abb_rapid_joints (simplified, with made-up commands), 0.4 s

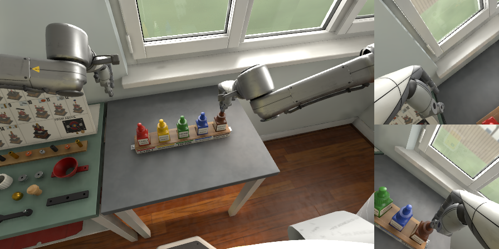R joints 80 75 -110 130 24 -55 103, 573 -262 152, 1 0 -100, 100 0 1, 0, tips 18 44 134, 18 54 135, 7 47 70, -11 45 62. L joints 94 57 -100 119 51 -61 95, 655 123 252, -1 -1 -100, -100 5 0, 13, tips 15 -30 134, 16 -71 135, 7 -47 80, -11 -43 71. Torso joints 714. Base. Head -13 51. Camera 123 -17 658, 61 -14 -78, -23 -97 0
T_ROB_R: MoveAbsJ [79.7,74.7,-110.1,130.1,24.3,-54.8,102.8], v10, fine, tool0;
T_ROB_R: g_MoveTo 0.0;
T_ROB_R: Set_thumb [17.6,44.4,133.7];
T_ROB_R: Set_index [18.2,53.8,135.2];
T_ROB_R: Set_middle [7.2,46.9,69.8];
T_ROB_R: Set_ring [-10.8,44.5,61.7];
T_ROB_L: MoveAbsJ [94.1,57.1,-100.4,119.1,51.4,-61.1,94.7], v10, fine, tool0;
T_ROB_L: g_MoveTo 13.1;
T_ROB_L: Set_thumb [15.1,-29.7,134.5];
T_ROB_L: Set_index [16.4,-71.2,135.3];
T_ROB_L: Set_middle [6.9,-46.8,79.9];
T_ROB_L: Set_ring [-10.7,-43.3,71.5];
Set_torso [714.3];
Set_base [0.0,0.0,0.0];
Set_head [-13.1,51.0];

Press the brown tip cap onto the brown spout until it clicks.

T_ROB_R: MoveAbsJ [79.7,74.8,-110.1,130.4,25.3,-55.0,102.4], v10, fine, tool0;
T_ROB_R: Set_thumb [22.6,83.5,111.8];
T_ROB_R: Set_index [27.1,14.6,110.3];
T_ROB_R: Set_middle [7.2,47.9,68.3];
T_ROB_R: Set_ring [-10.9,46.7,60.3];
T_ROB_L: MoveAbsJ [94.4,57.1,-100.3,119.1,51.8,-61.1,94.5], v10, fine, tool0;
T_ROB_L: g_MoveTo 12.9;
T_ROB_L: Set_thumb [14.8,-29.8,134.5];
T_ROB_L: Set_index [16.2,-71.0,135.5];
T_ROB_L: Set_middle [6.8,-46.8,79.8];
T_ROB_L: Set_ring [-10.7,-43.6,71.3];
Set_torso [712.7];
Set_base [0.1,0.1,0.0];
